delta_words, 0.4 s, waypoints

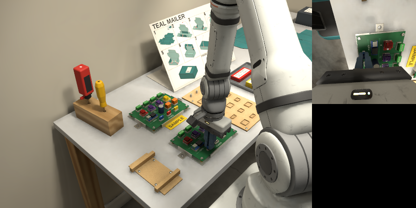R 146 683 701, 0 100 0, -70 0 71, 5. Base. Camera 715, -2 59 81, 100 4 0

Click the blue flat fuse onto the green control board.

R right 1 down 3 away 1 tipaway 0 close 5
